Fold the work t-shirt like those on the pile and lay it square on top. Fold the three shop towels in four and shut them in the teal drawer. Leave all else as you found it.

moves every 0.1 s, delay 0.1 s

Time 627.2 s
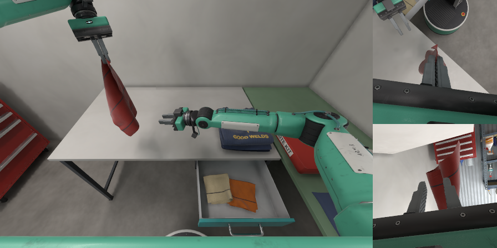C544 R470612374409531529469500405029e605577325 L428546378530586459418502443002e389510310 E500545

L505498504495482496500e494517507
L504498504495483493500e492515503
L504499505496484492500e491514502
L505499505496484492500e489518502
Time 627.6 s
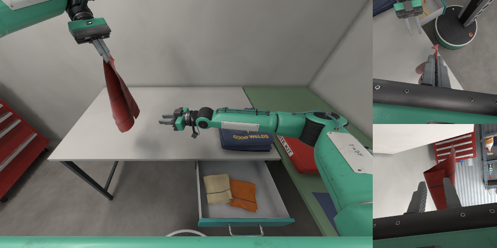C544 R470612374409531529469500405029e605577325 L430546381547580462435502424002e386515311 E500545

L506499506496484491500e488520501
L505499507496484491500e487522499
L504499506496484492500e486522498
L504498506496484492500e487521498
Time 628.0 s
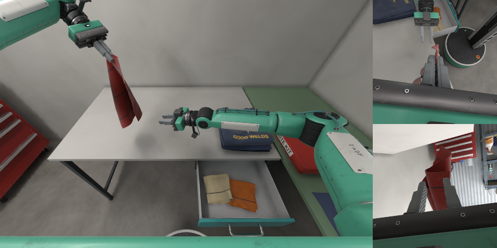C544 R470612374409531529469500405029e605577325 L432546384564571471455504411002e380523310 E500545

L504498506497486492500e489519498
L504499506497487493500e490519498
L504499505497488494500e491518499
L503499504498489494500e492516500
